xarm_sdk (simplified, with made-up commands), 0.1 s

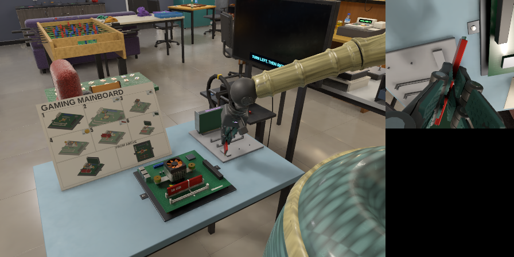R 726 -274 107, 39 -4 -92, 46 88 16, 6. Base. Camera 15 281 651, 75 -44 -49, -51 -86 -1
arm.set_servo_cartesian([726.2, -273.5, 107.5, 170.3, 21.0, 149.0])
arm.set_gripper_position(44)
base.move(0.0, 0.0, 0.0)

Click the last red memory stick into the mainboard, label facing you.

arm.set_servo_cartesian([698.9, -248.3, 111.0, 176.3, 24.1, 168.9])
arm.set_gripper_position(1)
base.move(-0.1, 0.0, 0.0)
